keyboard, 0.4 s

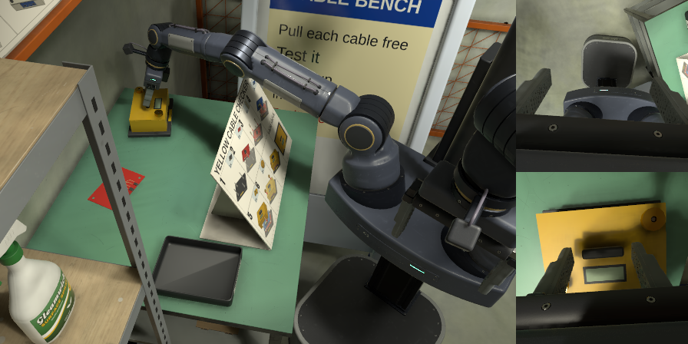R -317 886 1119, -34 94 -3, -8 0 100, 64. L 253 477 299, 0 100 0, -75 0 66, 110. Base. Camera 987, 3 74 67, 100 -4 0

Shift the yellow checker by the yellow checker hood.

R> d1 f14
